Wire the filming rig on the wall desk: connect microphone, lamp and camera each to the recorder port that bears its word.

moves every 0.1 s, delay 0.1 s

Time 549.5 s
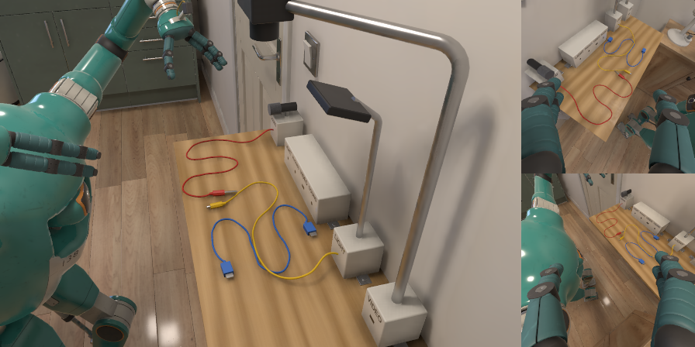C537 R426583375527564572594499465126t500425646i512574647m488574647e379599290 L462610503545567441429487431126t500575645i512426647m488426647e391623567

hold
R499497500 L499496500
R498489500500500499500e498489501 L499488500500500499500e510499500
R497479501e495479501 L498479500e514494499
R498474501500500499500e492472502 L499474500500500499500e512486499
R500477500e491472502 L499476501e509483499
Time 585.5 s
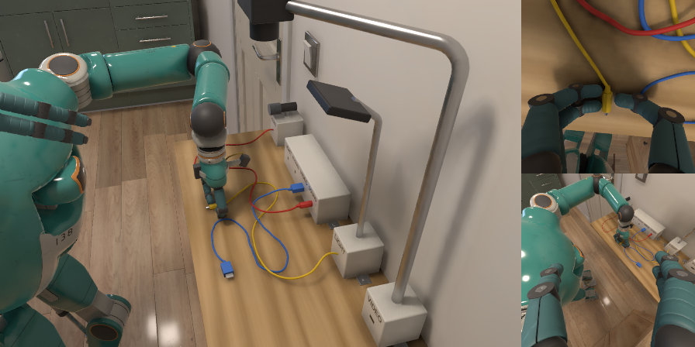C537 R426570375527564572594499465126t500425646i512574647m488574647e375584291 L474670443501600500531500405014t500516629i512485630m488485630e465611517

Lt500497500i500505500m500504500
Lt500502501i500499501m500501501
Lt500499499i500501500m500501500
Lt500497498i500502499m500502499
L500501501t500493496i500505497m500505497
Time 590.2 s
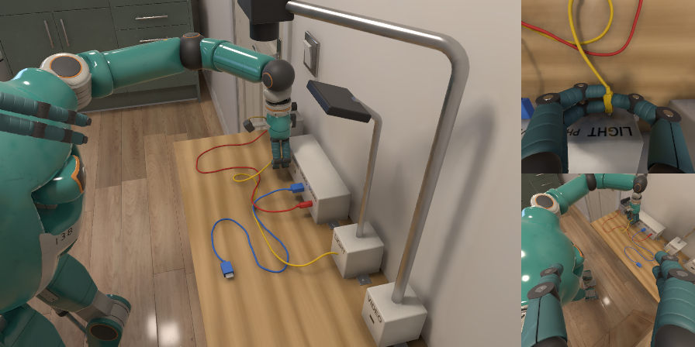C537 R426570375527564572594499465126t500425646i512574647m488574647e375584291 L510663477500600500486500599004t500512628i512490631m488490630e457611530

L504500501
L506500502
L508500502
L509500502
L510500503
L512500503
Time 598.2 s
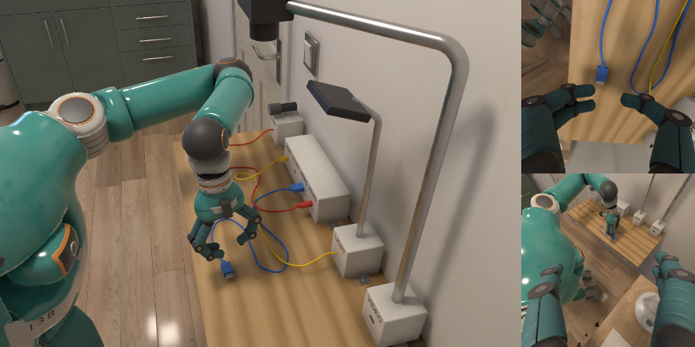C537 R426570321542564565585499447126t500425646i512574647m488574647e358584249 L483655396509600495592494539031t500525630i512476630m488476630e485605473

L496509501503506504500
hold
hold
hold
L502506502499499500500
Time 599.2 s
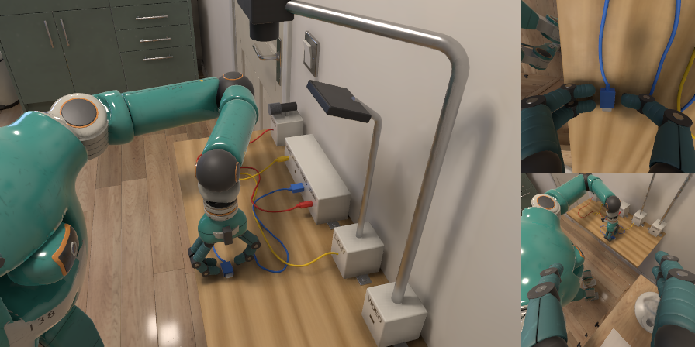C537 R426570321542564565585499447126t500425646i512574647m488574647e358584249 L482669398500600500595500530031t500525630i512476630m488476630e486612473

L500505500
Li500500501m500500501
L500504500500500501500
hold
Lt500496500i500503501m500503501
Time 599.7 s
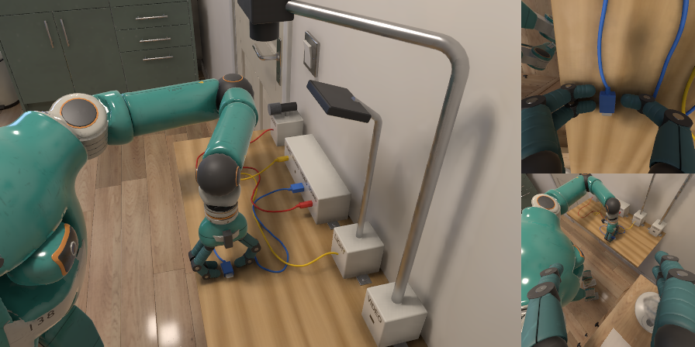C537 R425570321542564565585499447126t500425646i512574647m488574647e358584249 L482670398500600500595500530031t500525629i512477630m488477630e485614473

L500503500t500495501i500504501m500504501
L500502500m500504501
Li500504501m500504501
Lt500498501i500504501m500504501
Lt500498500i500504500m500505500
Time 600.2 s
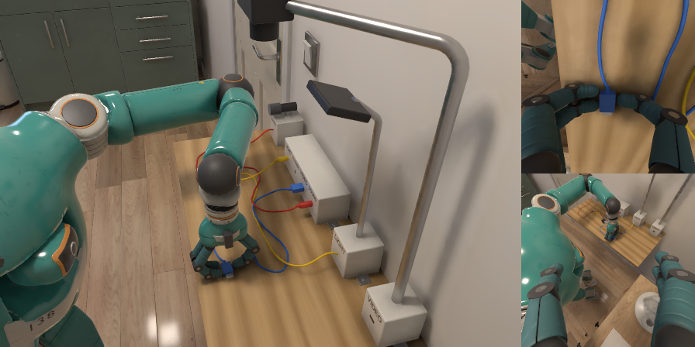C537 R425570321542564565585499447126t500425646i512574647m488574647e358584249 L482670397500600499595500530021t500520629i512481630m488482630e485614473

Lt500497500i500505500m500505500
Lt500497500i500505500m500505500
Lt500501500m500500501
Lt500500499i500499500m500501500
Lt500497498i500501499m500502499
L501500500t500493497i500504498m500505498
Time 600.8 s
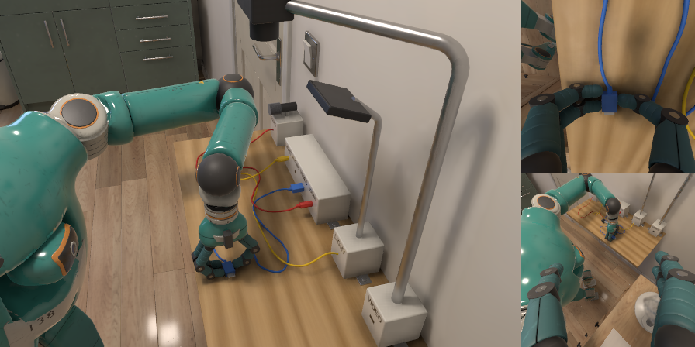C537 R425570321542564565585499447126t500425646i512574647m488574647e358584249 L482670397500600499595500530017t500520629i512485630m488485630e485614473

L502491498500498499500t500486493i500509495m500510495
L505480495498496497500t500481488i500515491m500516491
L509475490494490493500t500481488i500516491
L513477485491483488500t500480487i500518491m500518490
L517483481488478486500e501492498
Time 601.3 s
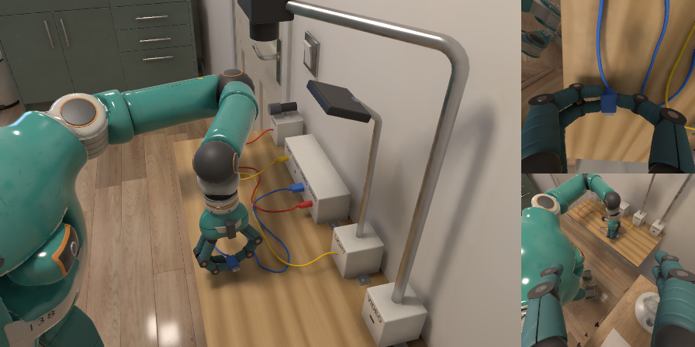C537 R425570321542564565585499447126t500425646i512574647m488574647e358584249 L486661393511599493589494544014t500517629i512485630m488486630e486610472

L519487478485475487500i500518490
L522491477484474490500
L524494476485474494500
L526496475487474499500
L528497474489473504500
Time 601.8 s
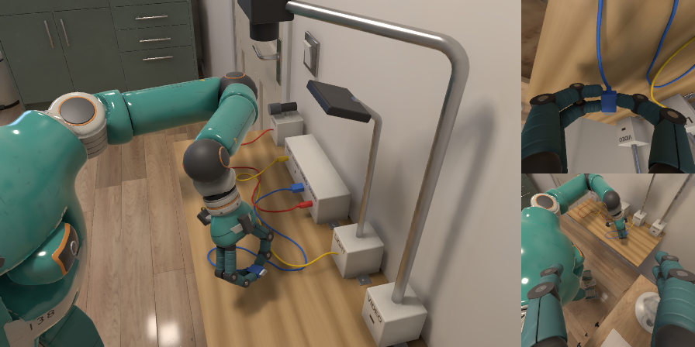C537 R426570321542564565585499447126t500425646i512574647m488574647e358584249 L497657382532592479561497579014t500517629i512485630m488486631e487611469

L529499474492473509500
L530501475495474512500
L531503476500475514500
L531504477503476516500
L531505478505478516500
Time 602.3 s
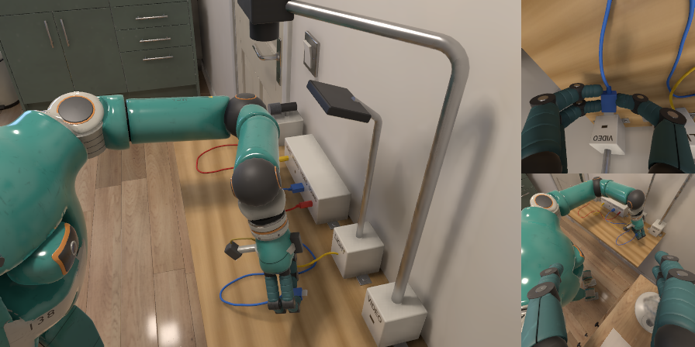C537 R426570321542564565585499447126t500425646i512574647m488574647e358584249 L513657368521597486515511598014t500517629i512485630m488486631e493615452

L532506480506480515500
L533508484506485512500
L533510488505489508500
L529510493503493503500
L523509498
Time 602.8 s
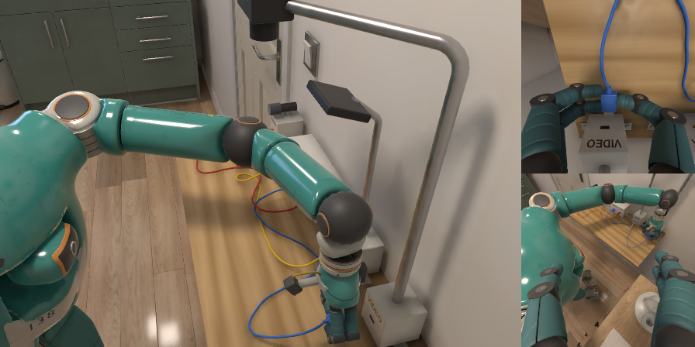C537 R426570321542564565585499447126t500425646i512574647m488574647e358584249 L529661359500600500484500599014t500517629i512485630m488486631e494614426

L514506501
hold
hold
hold
L504500501500499499500
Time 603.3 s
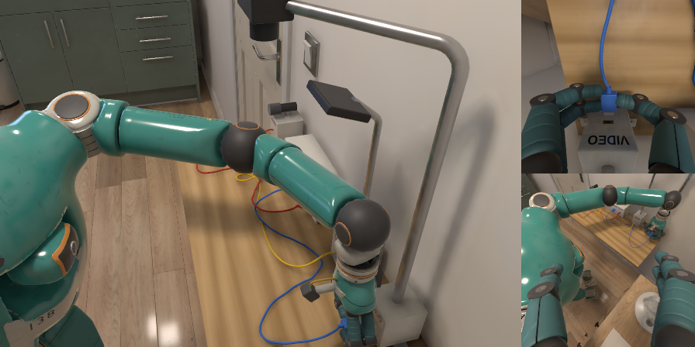C537 R426570321542564565585499447126t500425646i512574647m488574647e358584249 L534663359501600500483500599014t500517629i512485630m488486631e493614421

L508501501500498498500
L508500501500498498500
L506500501
L506500501
L505500501
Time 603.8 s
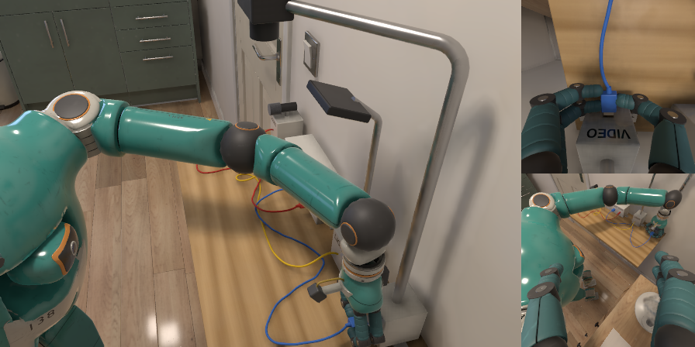C537 R426570321542564565585499447126t500425646i512574647m488574647e358584249 L537664359503600500481500598014t500517629i512485630m488486631e493613421

L503500501
L502500501
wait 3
L503500501
L506500502
L508500502
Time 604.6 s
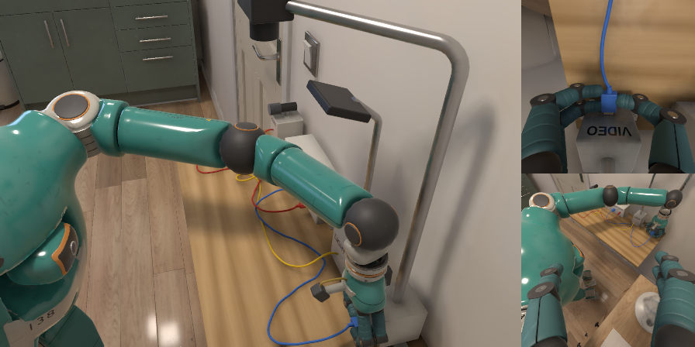C537 R425570321542564565585499447126t500425646i512574647m488574647e358584249 L538664359503600500481500598014t500517629i512486630m488486630e493613420

L509500502
L510500503
L511500503
L510501503
L512501503
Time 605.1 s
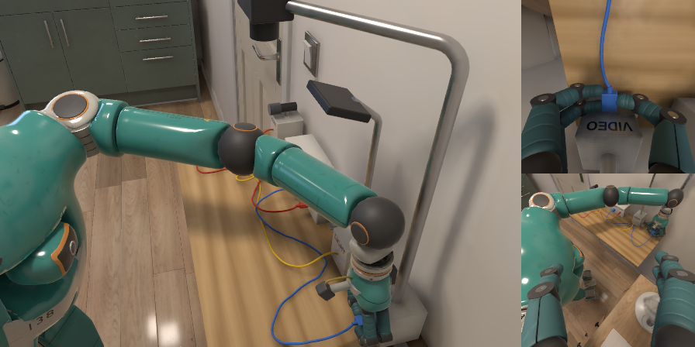C537 R425570321542564565585499447126t500425646i512574647m488574647e358584249 L540663360503600500481500598014t500517629i512486630m488487630e492612418

hold
L512501503
hold
hold
L507501502
L503501501
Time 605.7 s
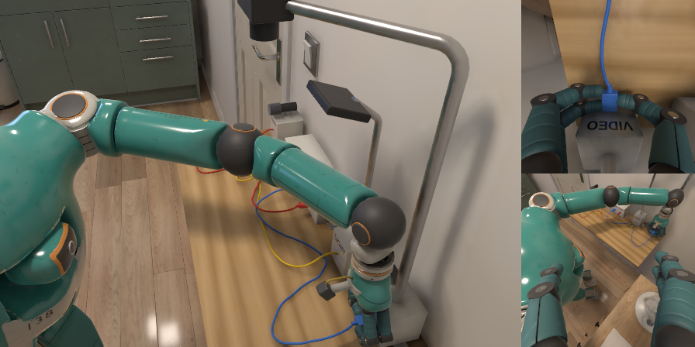C537 R425570321542564565585499447126t500425646i512574647m488574647e358584249 L540663360503600500481500598014t500518629i512486630m488487630e492612417

L501501501
L500501501
L500501500
hold
hold
L500501500501500501500t500488493i500509495m500509495
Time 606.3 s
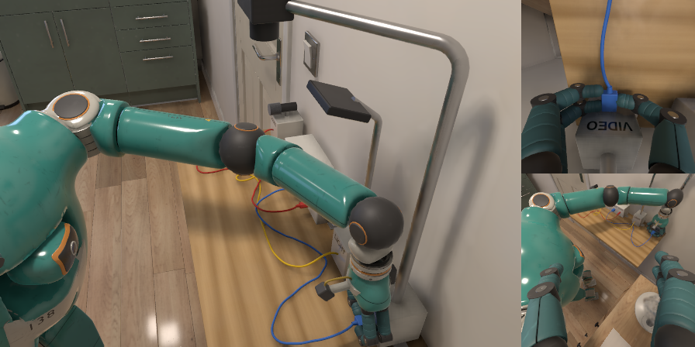C537 R426570321542564565585499447126t500425646i512574647m488574647e358584249 L540663360504600500480500598014t500518629i512486630m488487631e493613419

L501501501t500501500i500501500m500501500
Lt500502500i500499500m500499500
L499499500t500503500i500497500m500497500
L491490499t500503500i500496500m500496500e502494507
L480479498499500500500t500507501i500491500m500491500e504491515
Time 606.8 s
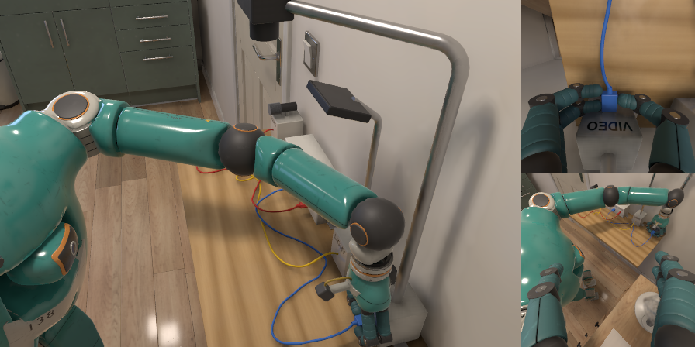C537 R426570321542564565585499447126t500425646i512574647m488574647e358584249 L539662360503600501480499598020t500521629i512484630m488484631e493612419

L468470499497501497500t500506500m500491499e505491527
L461467503496503494500t500504500
L461472509494505491500m500497500
L463478512492506488500
L464483516490507486500
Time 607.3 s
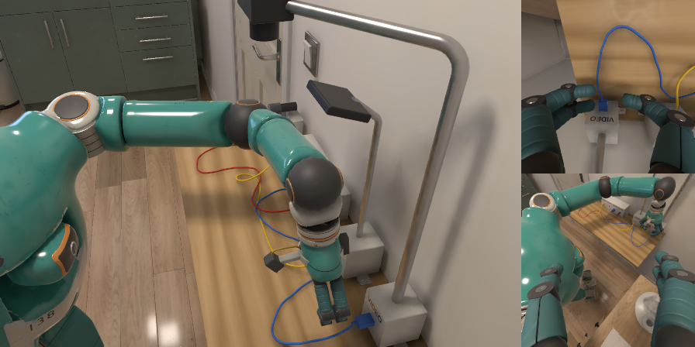C537 R426570321542564565585499447126t500425646i512574647m488574647e358584249 L520647362517598491488511599033t500526629i512476630m488475631e495609439

L465488519490508483500t500499500
L466492523489509480500
L468496524490509480500
L471499525491508482500
L477500521494506486500
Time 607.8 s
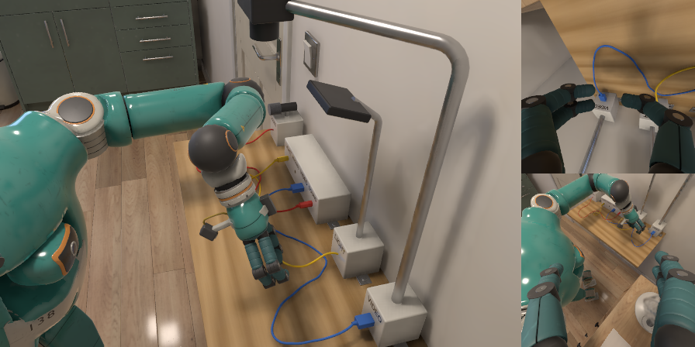C537 R425570321542564565585499447126t500425646i512574647m488574647e358584249 L505642373545584471508529595033t500525629i512476630m488475631e491610460

L483501516496504490500
L491501508
L497501503500501499500
hold
L501500500
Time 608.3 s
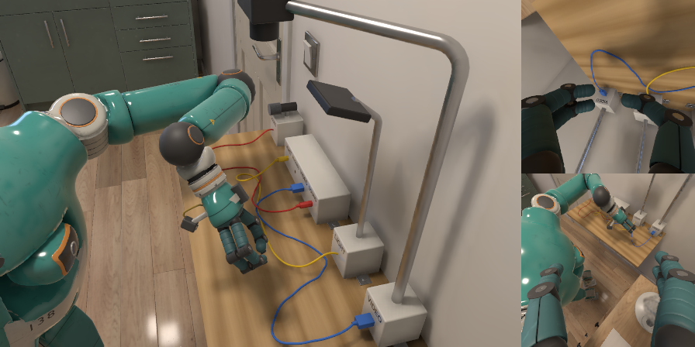C537 R426570321542564565585499447126t500425646i512574647m488574647e358584249 L499642379553576464517533593033t500525629i512476630m488475631e486610472

hold
hold
hold
hold
hold
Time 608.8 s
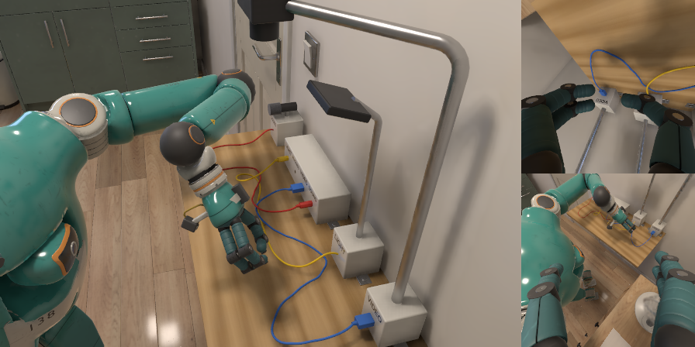C537 R426570321542564565585499447126t500425646i512574647m488574647e358584249 L499642379553577464516533593033t500525629i512476630m488475631e486610472

hold
hold
hold
hold
hold
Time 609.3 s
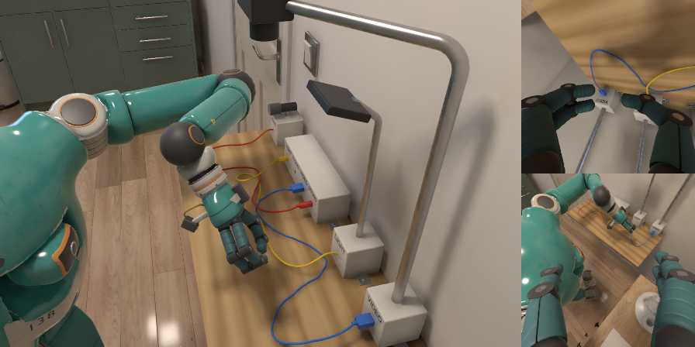C537 R426570321542564565585499447126t500425646i512574647m488574647e358584249 L499642379553577464516533593033t500525629i512476630m488475631e486610472

done
